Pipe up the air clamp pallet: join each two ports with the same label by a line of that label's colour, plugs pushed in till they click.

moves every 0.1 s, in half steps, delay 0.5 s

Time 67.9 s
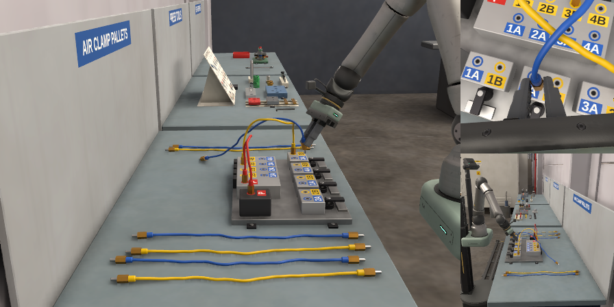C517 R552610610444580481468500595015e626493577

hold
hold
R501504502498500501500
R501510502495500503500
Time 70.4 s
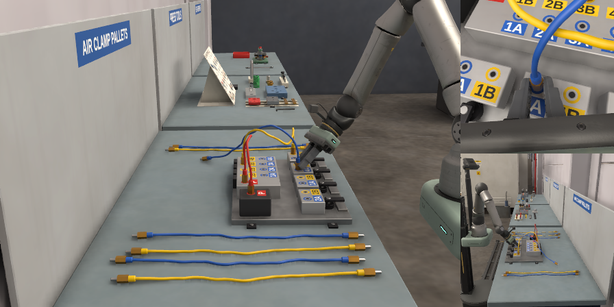C517 R548624607434571476468502595015e623504595

hold
R500500500
hold
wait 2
R500500500500500500517
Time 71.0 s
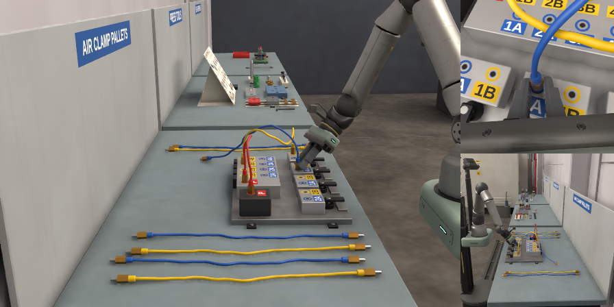C517 R548624607435573477468502595015e622503594

hold
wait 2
R507492504
R525472508
R541452518500500498500
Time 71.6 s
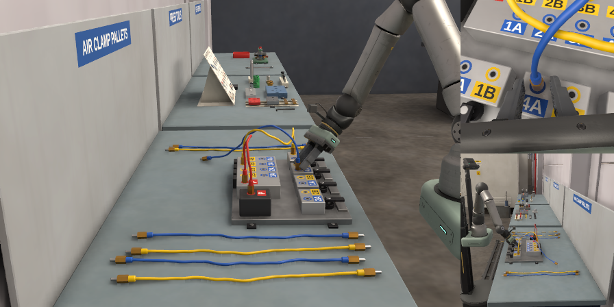C517 R548624607435572477468502595032e622503594

R547444534501496494500
R547444552505492489500
R543444576509486480500
R535446593511480472500
R523448600514476468500
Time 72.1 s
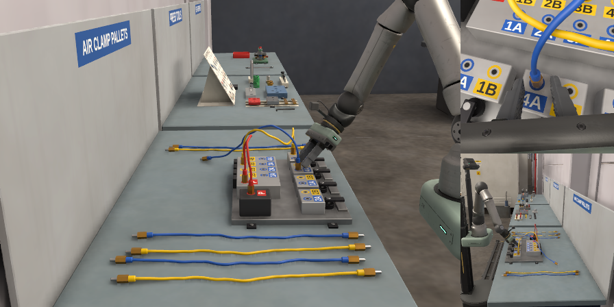C517 R551621608435572477468502595032e624501592

R506450602518468467500
R483454603523458466500
R460462599526450467500
R436470585530444470500
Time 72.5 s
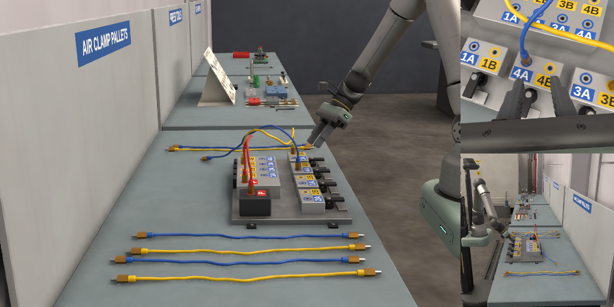C517 R561609620443579476462501593032e628495583

R416480574531440475500
R403492561532438479500
R395502551535436484500
R388510539533436490500
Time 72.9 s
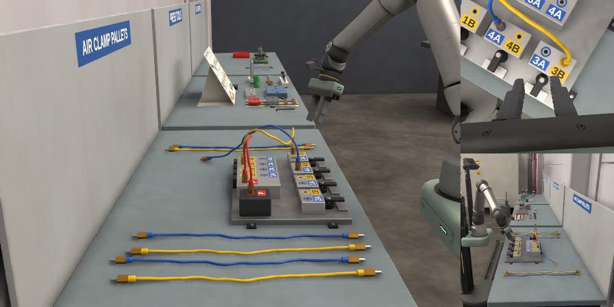C517 R563597642471593478441501581032e621499588

R384518530532436493500
R385526524533436498500
R385532517533436502500
R386540514532436506500
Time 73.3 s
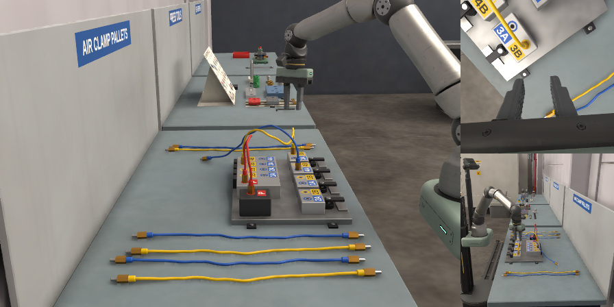C517 R546592660498600493412501548032e604512596

R387548508531436509500
R391554500530436513500
R397564494527436517500
R406574488526436519500
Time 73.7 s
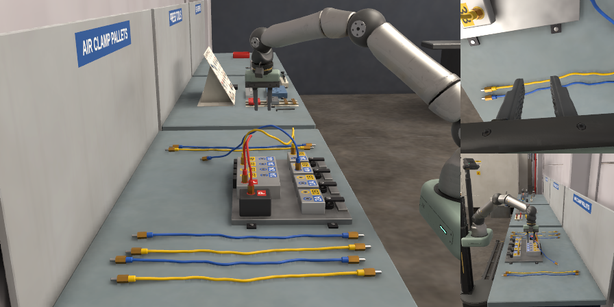C517 R522595667501598519400501502032e589525597

R421574485524442520500
R440564485516456518500
R462544489511470515500
R481522491
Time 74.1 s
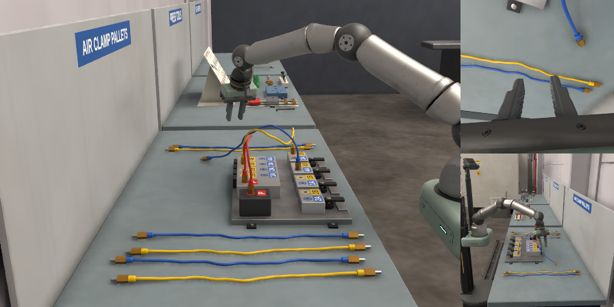C517 R498604670482591538410500456032e581534596

R495508495501496504500
R499502498500498502500
hold
hold
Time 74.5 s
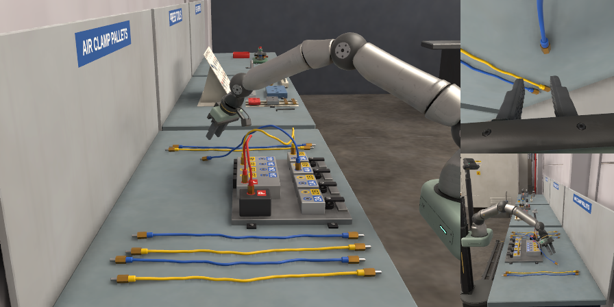C517 R481618668455580540435501424032e580540600

R499524496498500500496e503516513
R497546495498498500495e500528516
R497552497e495528511
R499546498
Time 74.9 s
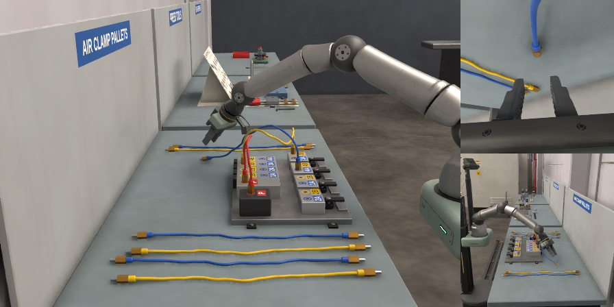C517 R479621667449577538440500420032e581541601

R500540500
R500532500
R500516500
R500506500
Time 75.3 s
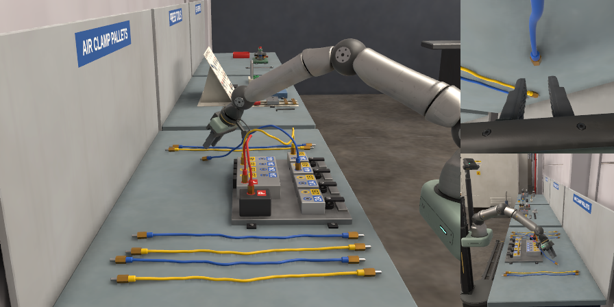C517 R479626667449578537441500420027e581545603

hold
R500502500500500500473
hold
R500500500
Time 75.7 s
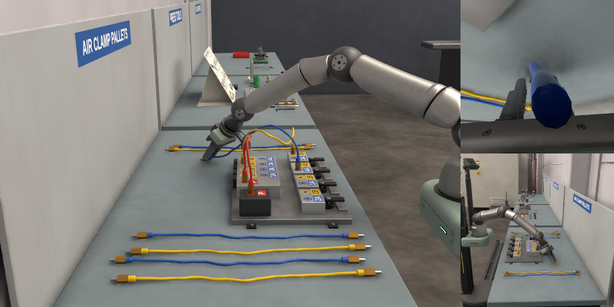C517 R479635666449578537441500419027e579549604

hold
hold
hold
R502472499500502500500
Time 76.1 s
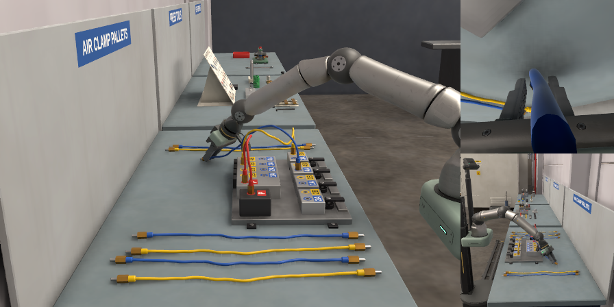C517 R478636666449578537441500419018e579550604

R507442498497506497500
R526416494489518487500
R549408493479530476500
R567408487470538470500
R578418482463542466500
R587440472455542464500
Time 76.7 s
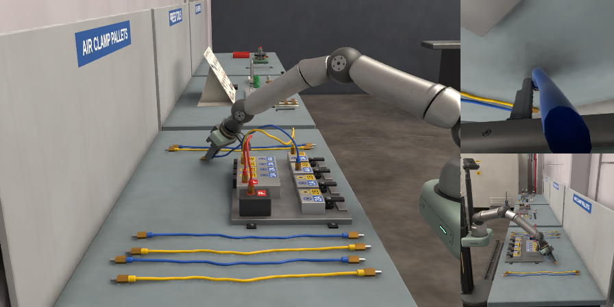C517 R479634666449578537440500420011e579548604

R592464460448538467500
R587486445443534470500
R581500429441532471500
R568506414438530475500
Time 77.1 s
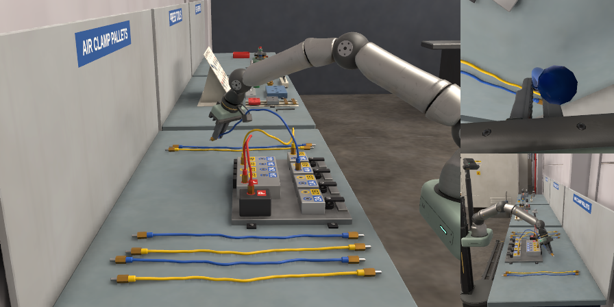C517 R488614665469589534425499434011e582539600

R557506407437530481500
R546508412444526484500
R535516424451520488500
R518530449466512494500
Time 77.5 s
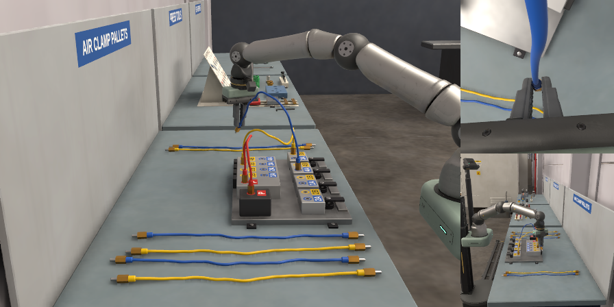C517 R508605656498600502409499459011e583541603

R508538475482506498500
R501528488
R501510496498500500500
hold
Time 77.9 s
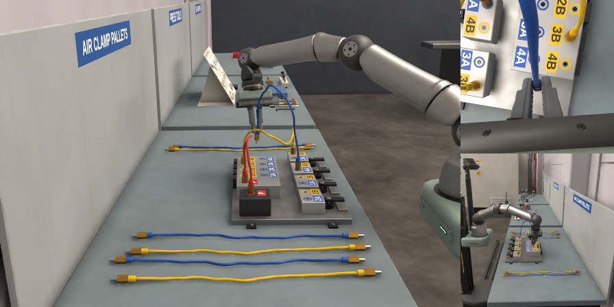C517 R520606637508591459402500480011e588542608

hold
R498508501
R497514503
R498516501
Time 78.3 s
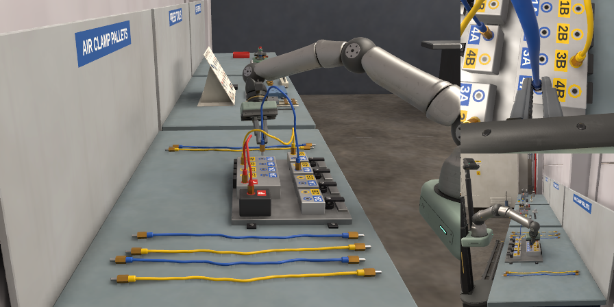C517 R523613630508582444401500486011e590544612

R500514500
R500514500
R500514500
R500518500
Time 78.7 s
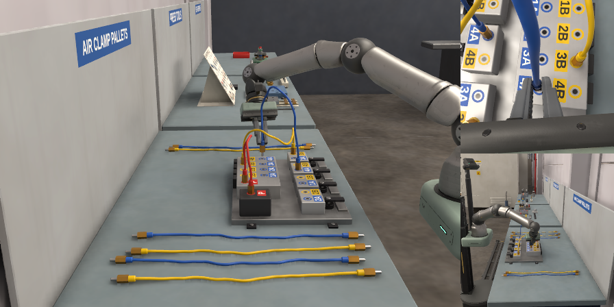C517 R523613630508582444401500485011e590545612

R500522500
R500522500
R499526498
R499530498
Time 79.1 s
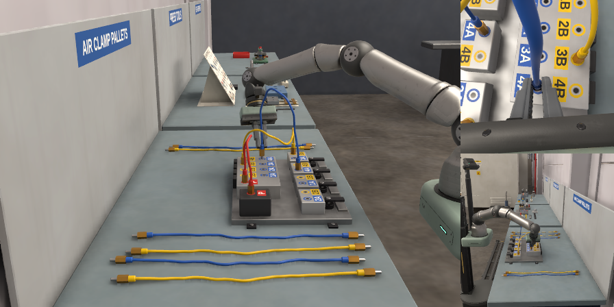C517 R523616630508582443401500485011e589546612

R499534498
R499538498
R499536498
R499538496
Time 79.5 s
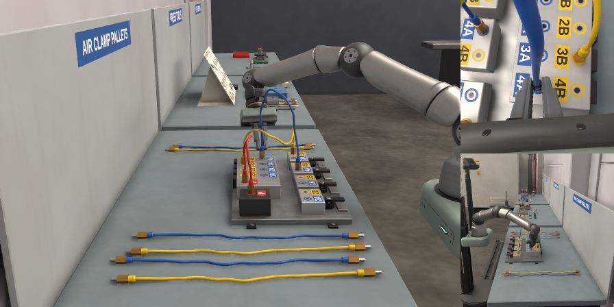C517 R523617630508582443401500485011e589547612

hold
hold
R499526498
R499516498
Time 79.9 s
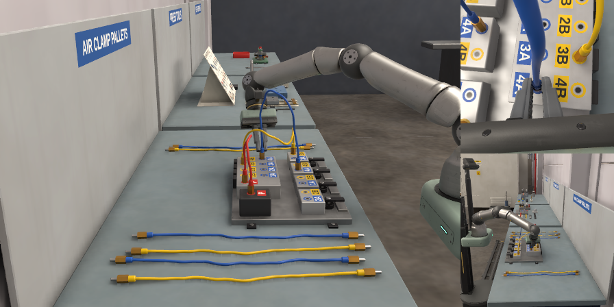C517 R523619630508582443401500485011e589548613

R499506498
R498496500
R498494500
hold
hold
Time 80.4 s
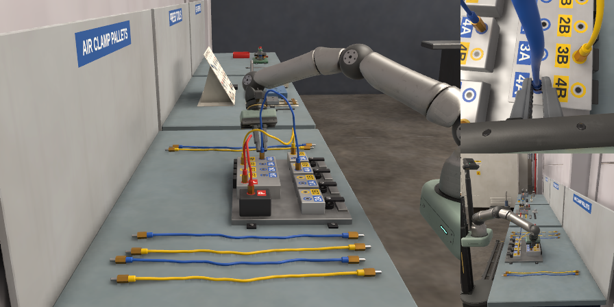C517 R523619630508582443401500485011e589548613

R500500500
hold
hold
hold
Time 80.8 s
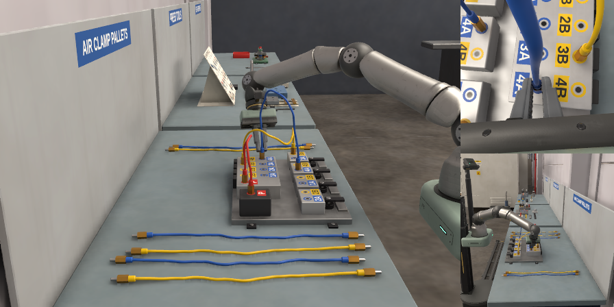C517 R523619630509582444401500485011e589547612

R500500500500500500521
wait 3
R499492506
R497468520
R498452541502508500500
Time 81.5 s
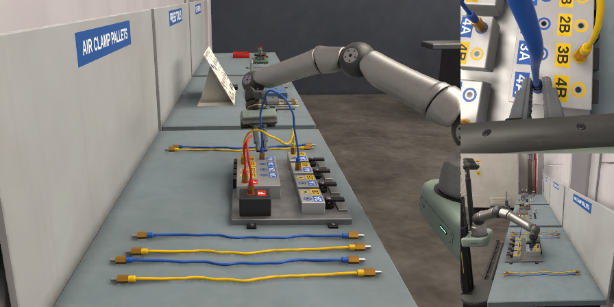C517 R523619630509582444401500485026e589547612

R502456568506530499500
R513468592512548501500
R527478603516558500500
R539484604517564496500
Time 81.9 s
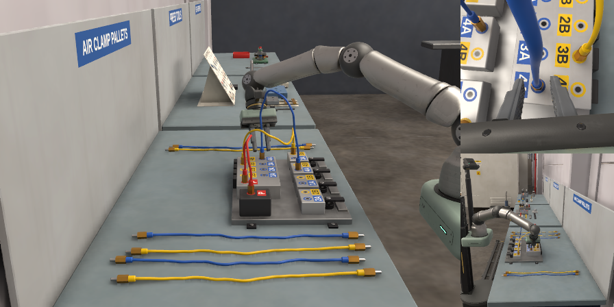C517 R523618630509582444401500485032e589547612

R547492604518566494500
R553500603518564492500
R558506600517564490500
R559512598515566489500
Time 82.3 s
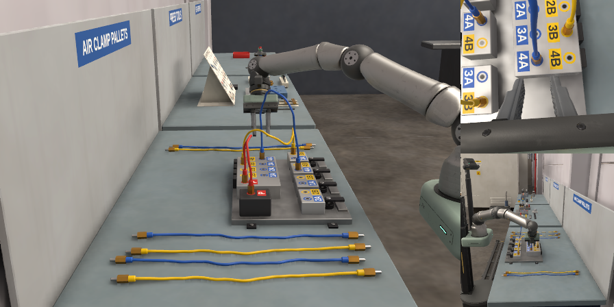C517 R523609645497585448400500506032e592548615

R559518595513566487500
R557528588510566486500
R552538583508568485500
R546544575505568487500
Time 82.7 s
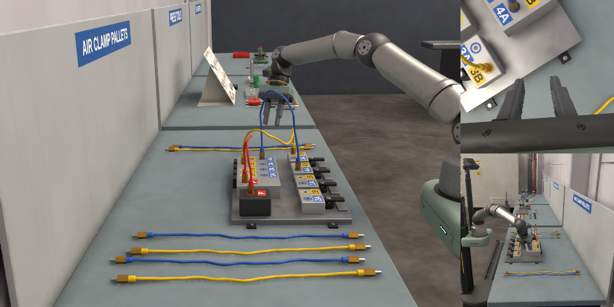C517 R534607668479592466415500553032e603541619

R534554562504566491500
R525556549502558492500
R516546535501546494500
R509532523501532496500
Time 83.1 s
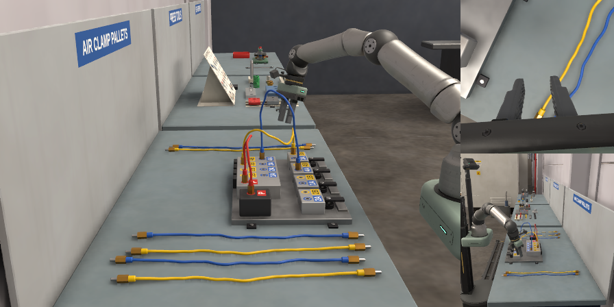C517 R547611689477596487452501588032e608540621

R503514511
hold
hold
hold
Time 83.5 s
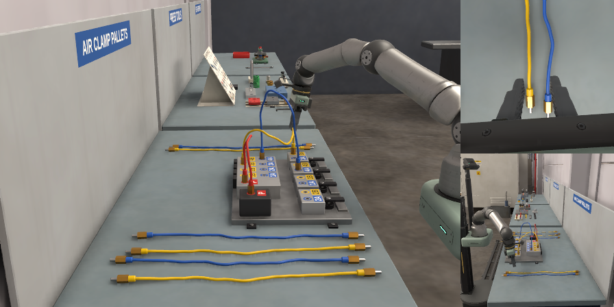C517 R555622703481598500500500600032e607548624

hold
R501528502500502502492
R503554503500502502490
R501558502
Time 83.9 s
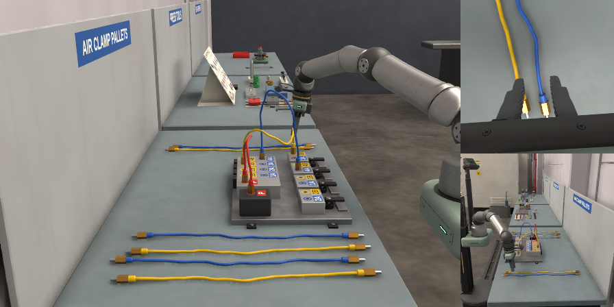C517 R556626706483599502514500599032e606552625

R500544502
R500526500
R500508500
hold
R500500500500500500478
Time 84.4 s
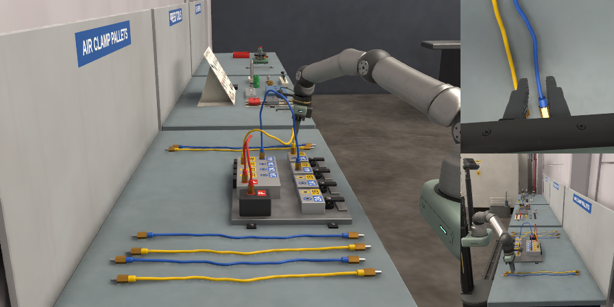C517 R557632707482598502515500599022e606555626

hold
hold
hold
hold
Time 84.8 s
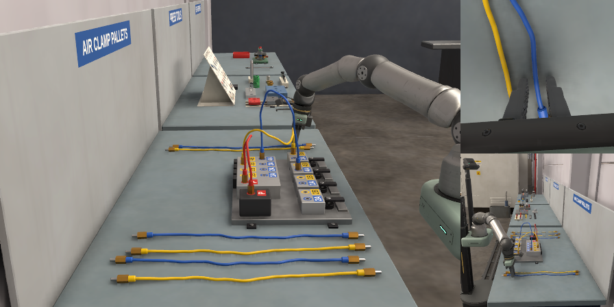C517 R556638707482598502515500599022e606558627

hold
R500474492500496500500
R503452478500492498500
R511456445500480498500
R516478415500470500500
R520498408500470500500
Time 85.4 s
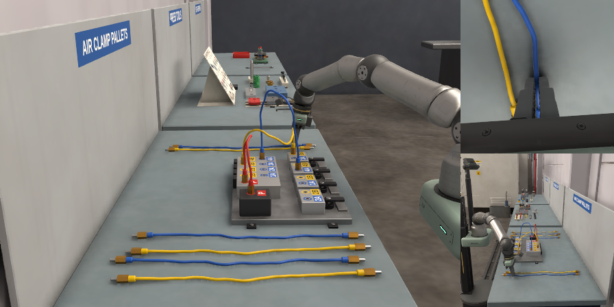C517 R556638707482598502515500599005e606558627

R517518420500474498500
R510536449499484498500
R504538476498494500527
R502526492
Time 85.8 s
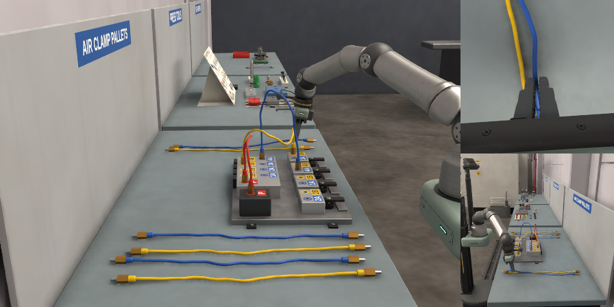C517 R557631701483598501507500600005e607546623

R500508498
hold
R500500500
hold
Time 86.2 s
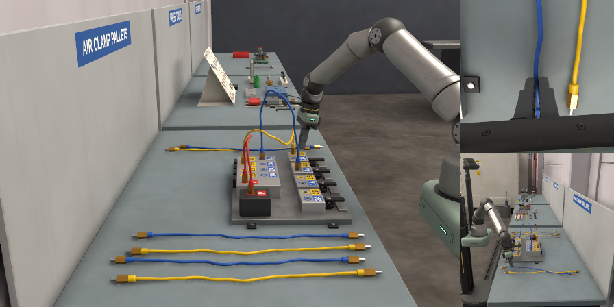C517 R561634684483599499488499599005e610531617

hold
hold
R500476500
R500452500500500498500
R502442499502502482500
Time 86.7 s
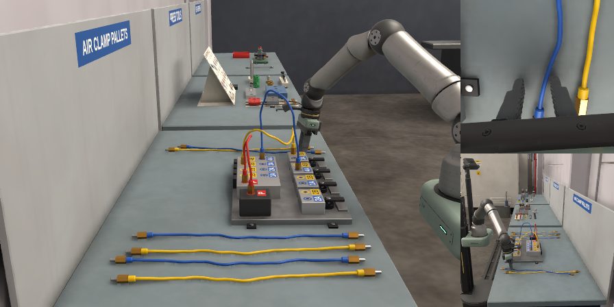C517 R561637683483599498488500599032e610532618

R506444499503502464500
R516454500506502448500
R530468503507502438500
R534480504508502434500
R536492505508500434500
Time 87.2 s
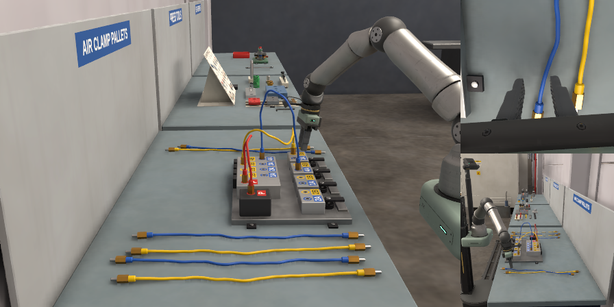C517 R561632683483599498488499599032e611530616

R528502503507500436500
R518510502506502440500
R510514502505502452500
R506512501504500466500
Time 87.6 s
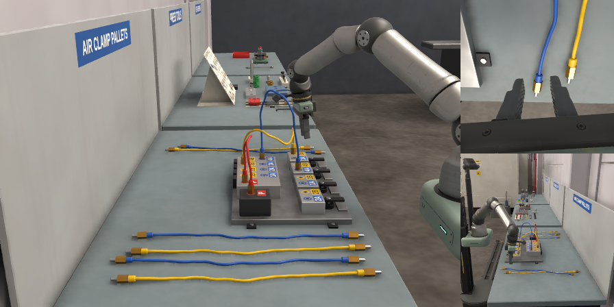C517 R565622683519598502489500599032e597532610

R504508501500500482500
R500504500499500494500
hold
hold
